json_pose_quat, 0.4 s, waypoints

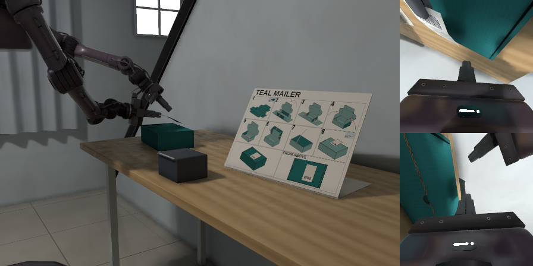R 616 -12 139, 98 -2 -17, 17 -1 98, 0. L 706 73 153, 57 -41 -71, 6 89 -46, 0. Base. Camera 8 -1479 329, 48 86 -17, 87 -49 0
{"right": {"position": [0.616, -0.012, 0.139], "rotation": [0.458, 0.548, 0.535, 0.452], "gripper": 0.000}, "left": {"position": [0.706, 0.073, 0.153], "rotation": [0.298, -0.041, 0.925, -0.233], "gripper": 0.000}, "base": [0.000, 0.000, 0.000]}

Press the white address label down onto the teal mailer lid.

{"right": {"position": [0.614, -0.013, 0.121], "rotation": [0.458, 0.548, 0.535, 0.451]}, "left": {"position": [0.702, 0.028, 0.146]}}
